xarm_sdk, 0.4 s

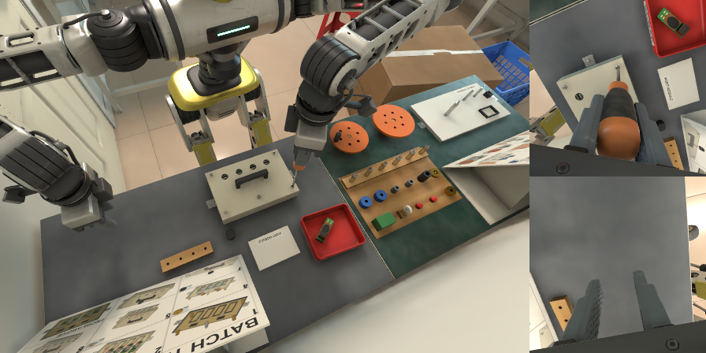R 291 -391 912, 0 0 -100, -100 8 0, 32. L 392 16 1007, 0 0 -100, 78 -63 0, 29. Base. Camera 607 -212 1451, -40 26 -88, 48 88 5
right.set_servo_cartesian([291.1, -391.3, 912.2, -180.0, -0.1, -94.7])
right.set_gripper_position(250)
left.set_servo_cartesian([391.8, 15.7, 1007.0, 179.8, 0.2, 51.1])
left.set_gripper_position(222)
base.move(0.0, 0.0, 0.0)

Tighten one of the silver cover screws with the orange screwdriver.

right.set_servo_cartesian([291.2, -391.0, 912.1, -180.0, -0.1, -94.7])
left.set_servo_cartesian([391.9, 16.8, 1001.4, 180.1, 0.3, 14.3])
left.set_gripper_position(10)
